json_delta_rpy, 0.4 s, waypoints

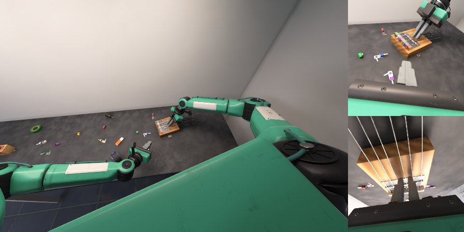R 584 -180 61, 0 54 -84, -100 1 0, 10. L 460 -7 114, 65 -60 -47, -68 -73 0, 0. Base. Head -22 51. Camera 126 -29 760, 57 -23 -78, -38 -93 0

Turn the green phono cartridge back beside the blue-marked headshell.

{"right": {"position": {"x": -0.1, "y": -0.5, "z": 8.5}}, "left": {"position": {"x": 0.0, "y": 0.1, "z": 0.0}}}
